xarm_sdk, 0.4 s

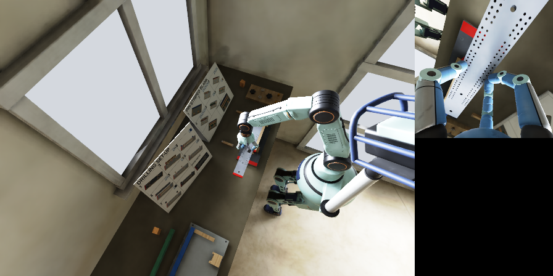R 404 66 98, -13 0 -99, 99 1 -13, 33, tips 0 -42 146, 6 15 139, -6 15 139. Base. Camera 343 646 1238, 23 -42 -88, -90 -43 -3
arm.set_servo_cartesian([404.0, 65.6, 98.0, -172.3, -0.2, 90.5])
arm.set_gripper_position(200)
arm.move_thumb(0.0, -42.5, 146.0)
arm.move_index(6.3, 14.7, 138.9)
arm.move_middle(-5.6, 14.7, 138.8)
base.move(0.0, 0.0, 0.0)

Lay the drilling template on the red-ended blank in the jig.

arm.set_servo_cartesian([366.6, -15.7, 98.9, -171.9, 0.2, 90.9])
arm.set_gripper_position(113)
arm.move_thumb(0.0, -11.6, 135.8)
arm.move_index(-5.1, -2.9, 128.3)
arm.move_middle(4.7, -2.9, 128.4)
base.move(0.0, 0.1, 0.0)
